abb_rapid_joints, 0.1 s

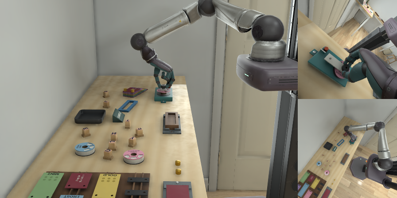R joints 62 77 60 78 115 -101 8, 422 -274 66, 1 0 -100, -100 1 -1, 18, tips 15 29 124, 23 62 125, 5 61 124, -10 43 56, -22 42 51. Torso joints 731. Base. Camera 580 1262 516, -5 -95 -32, -100 6 -1
MoveAbsJ [62.4,77.2,60.4,78.2,115.4,-100.9,7.6], vmax, fine, tool0;
g_MoveTo 17.8;
Set_thumb [14.7,29.0,124.2];
Set_index [23.5,62.4,125.5];
Set_middle [5.4,61.2,124.2];
Set_ring [-10.3,43.0,55.6];
Set_little [-22.0,42.4,50.7];
Set_torso [730.8];
Set_base [0.0,0.0,0.0];

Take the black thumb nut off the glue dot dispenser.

MoveAbsJ [61.6,72.2,58.1,91.6,99.7,-95.2,-14.2], vmax, fine, tool0;
g_MoveTo 2.9;
Set_thumb [15.7,46.5,118.2];
Set_index [21.7,50.7,121.7];
Set_middle [6.3,56.2,122.2];
Set_ring [-10.1,42.5,55.7];
Set_little [-21.5,41.9,51.0];
Set_base [0.1,0.0,0.0];
